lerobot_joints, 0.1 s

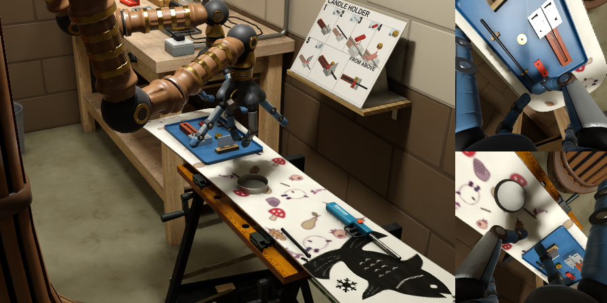R joints -4 8 -10 96 1 -105 -69, 587 -131 890, 0 0 -100, 13 99 0, 28, tips 0 -24 179, 146 0 158, 0 24 179, -146 0 158. L joints 24 32 -52 73 24 -94 27, 714 160 881, 0 1 -100, -100 -3 0, 11, tips 0 16 163, 144 0 159, 0 -15 163, -144 0 159. Torso joints 570. Base. Camera -425 -1400 1654, 54 71 -44, 80 -60 0
{"right_j1.pos": -3.6, "right_j2.pos": 8.3, "right_j3.pos": -9.8, "right_j4.pos": 96.4, "right_j5.pos": 1.3, "right_j6.pos": -104.5, "right_j7.pos": -69.1, "right_grip.pos": 15, "right_thumb_x.pos": 0.0, "right_thumb_y.pos": -23.9, "right_thumb_z.pos": 178.8, "right_index_x.pos": 146.0, "right_index_y.pos": 0.0, "right_index_z.pos": 157.6, "right_middle_x.pos": 0.0, "right_middle_y.pos": 24.1, "right_middle_z.pos": 179.1, "right_ring_x.pos": -146.0, "right_ring_y.pos": 0.0, "right_ring_z.pos": 157.6, "left_j1.pos": 24.3, "left_j2.pos": 31.6, "left_j3.pos": -52.3, "left_j4.pos": 73.2, "left_j5.pos": 24.0, "left_j6.pos": -93.5, "left_j7.pos": 26.6, "left_grip.pos": 6, "left_thumb_x.pos": 0.0, "left_thumb_y.pos": 15.6, "left_thumb_z.pos": 162.7, "left_index_x.pos": 144.0, "left_index_y.pos": 0.0, "left_index_z.pos": 159.4, "left_middle_x.pos": 0.0, "left_middle_y.pos": -15.3, "left_middle_z.pos": 162.6, "left_ring_x.pos": -144.0, "left_ring_y.pos": 0.0, "left_ring_z.pos": 159.4, "t1.pos": 570.2, "forward.pos": 0.0, "left.pos": 0.0, "turn_left.pos": 0.0}

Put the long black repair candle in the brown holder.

{"right_j1.pos": -4.3, "right_j2.pos": 9.1, "right_j3.pos": -10.0, "right_j4.pos": 95.4, "right_j5.pos": 2.0, "right_j6.pos": -104.3, "right_j7.pos": -67.2, "right_grip.pos": 15, "right_thumb_x.pos": 0.0, "right_thumb_y.pos": -24.2, "right_thumb_z.pos": 178.3, "right_index_x.pos": 145.5, "right_index_y.pos": 0.0, "right_index_z.pos": 157.8, "right_middle_x.pos": 0.0, "right_middle_y.pos": 24.5, "right_middle_z.pos": 179.2, "right_ring_x.pos": -145.5, "right_ring_y.pos": 0.0, "right_ring_z.pos": 157.8, "left_j1.pos": 20.2, "left_j2.pos": 33.9, "left_j3.pos": -54.3, "left_j4.pos": 69.0, "left_j5.pos": 26.9, "left_j6.pos": -90.3, "left_j7.pos": 23.2, "left_grip.pos": 6, "left_thumb_x.pos": 0.0, "left_thumb_y.pos": 15.5, "left_thumb_z.pos": 162.8, "left_index_x.pos": 146.5, "left_index_y.pos": 0.0, "left_index_z.pos": 157.0, "left_middle_x.pos": 0.0, "left_middle_y.pos": -16.2, "left_middle_z.pos": 162.6, "left_ring_x.pos": -146.5, "left_ring_y.pos": 0.0, "left_ring_z.pos": 157.0, "t1.pos": 570.1, "forward.pos": 0.1, "left.pos": -0.1, "turn_left.pos": 0.0}
